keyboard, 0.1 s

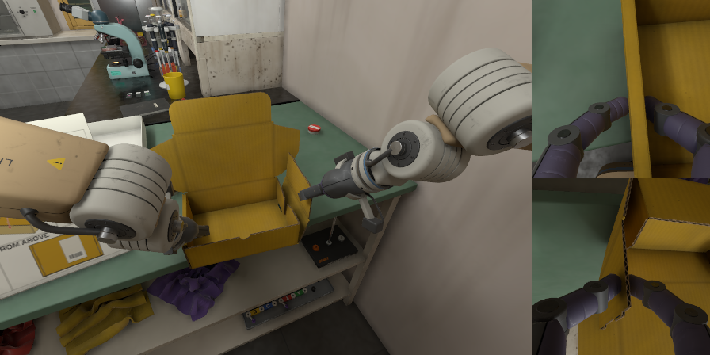R 89 327 362, -38 75 54, -88 -11 -47, 0, tips 0 -7 145, 0 8 146. L -178 421 330, -13 82 55, 97 0 22, 5, tips 0 22 145, 0 1 147. Base. Head -12 38. Camera 463, 0 62 79, 100 0 0

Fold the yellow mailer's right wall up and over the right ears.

R> a8 s2 i2 q3 l3 L> x5
